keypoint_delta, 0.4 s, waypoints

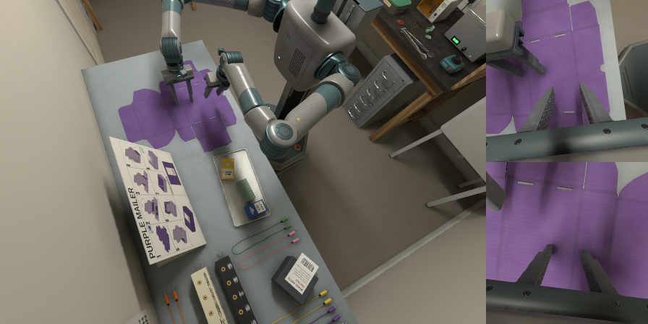R -184 943 696, 10 97 -23, -91 0 -41, 59. L -48 866 690, -29 94 19, 88 18 44, 51. Base. Camera 960, 10 92 38, 99 -11 0

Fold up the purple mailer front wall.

R497511498513496508505503504 L535539554546508456551521443 B500500500
